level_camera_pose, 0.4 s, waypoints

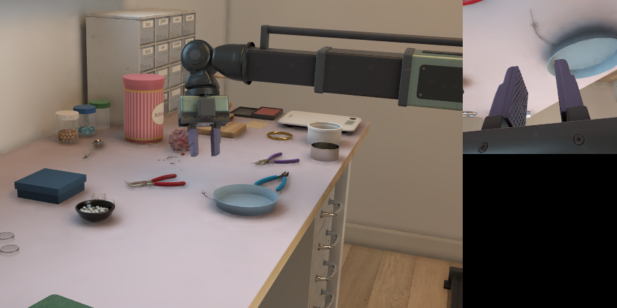R -39 345 1217, 9 91 -40, 98 0 22, 30. Camera 433, 1 28 96, 100 -4 0
R490586554509591460598500522030

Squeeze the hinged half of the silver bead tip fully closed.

R490597554510591459598500522030
